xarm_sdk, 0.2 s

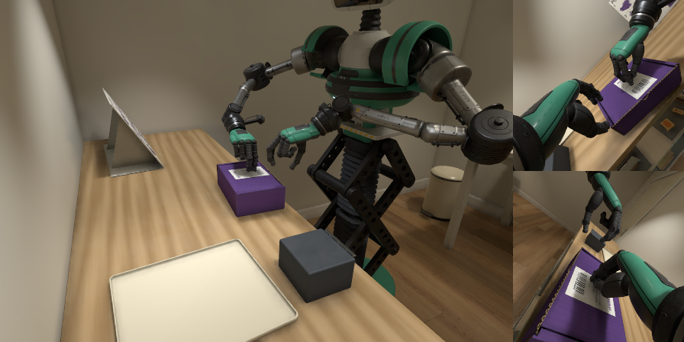R 443 0 92, 6 41 -91, 8 90 42, 0, tips 15 48 121, 25 50 125, 4 47 124, -10 43 57, -22 41 51. L 396 118 144, 25 -11 -96, -89 36 -27, 44, tips 15 -17 125, 24 -76 125, 7 -76 125, -10 -40 66, -21 -39 60. Base. Camera 830 833 475, -40 -83 -39, -90 44 1
right.set_servo_cartesian([442.9, -0.3, 92.2, 155.3, 1.2, 174.2])
right.set_gripper_position(0)
right.move_thumb(15.2, 48.0, 121.4)
right.move_index(24.6, 50.1, 125.4)
right.move_middle(4.4, 47.2, 123.9)
right.move_ring(-10.0, 42.9, 56.6)
right.move_little(-22.1, 41.4, 51.5)
left.set_servo_cartesian([396.4, 118.2, 143.7, -164.2, -0.6, -112.2])
left.set_gripper_position(390)
left.move_thumb(15.2, -17.2, 124.6)
left.move_index(24.0, -76.2, 125.3)
left.move_middle(6.7, -76.4, 125.0)
left.move_ring(-9.8, -40.3, 65.8)
left.move_little(-20.9, -39.4, 59.6)
base.move(0.0, 0.0, 0.0)

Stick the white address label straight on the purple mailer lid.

right.set_servo_cartesian([444.7, 10.0, 85.8, 155.3, 1.3, 174.1])
right.move_thumb(16.5, 59.1, 116.5)
right.move_index(21.6, 41.4, 122.1)
right.move_middle(4.9, 41.3, 120.1)
right.move_ring(-10.0, 43.4, 56.2)
right.move_little(-21.9, 42.1, 51.0)
left.set_servo_cartesian([396.7, 117.8, 143.5, -164.3, -0.6, -112.2])
left.set_gripper_position(392)
left.move_thumb(15.1, -17.2, 124.6)
left.move_index(23.2, -76.5, 125.6)
left.move_ring(-9.9, -40.4, 65.0)
left.move_little(-20.6, -39.4, 59.7)
